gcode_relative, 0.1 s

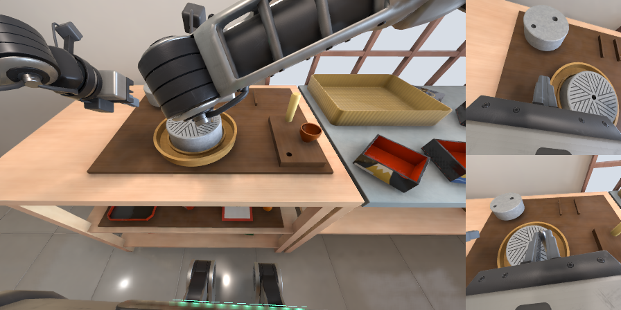R 451 78 170, 86 10 -50, 18 -98 12, 12. L 479 278 129, 70 -3 -72, -3 -100 2, 0. Base. Camera 118 3 341, 66 3 -75, 4 -100 0

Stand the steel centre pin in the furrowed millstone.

T1 G91 G1 X3.9 Y9.4 Z2.1 A1.6 B-3.8 C-1.6 S0.0
